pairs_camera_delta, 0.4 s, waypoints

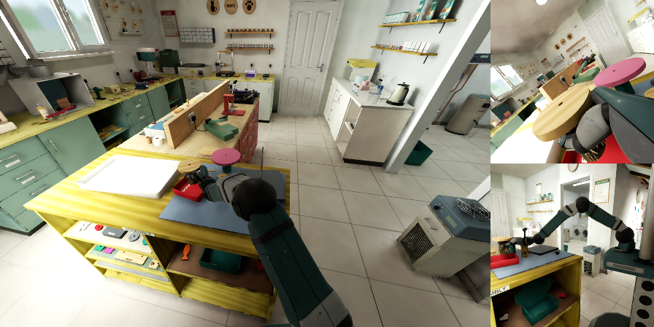R -281 42 886, -91 0 41, 35 -55 76, 36, tips 15 22 124, 21 71 125, 4 74 125. Base. Head 0 36. Camera 1537, 0 -81 -59

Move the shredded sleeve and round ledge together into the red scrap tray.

position x=-31 y=+42 z=+24 rotation rx=+0.0 ry=-1.6 rz=-1.2 grip=-15 thumb thumb_x=+2 thumb_y=+20 thumb_z=-5 index index_x=+0 index_y=-15 index_z=-4 middle middle_x=+1 middle_y=-9 middle_z=-2 | base forward=+0 left=+0 turn_left=+0.0
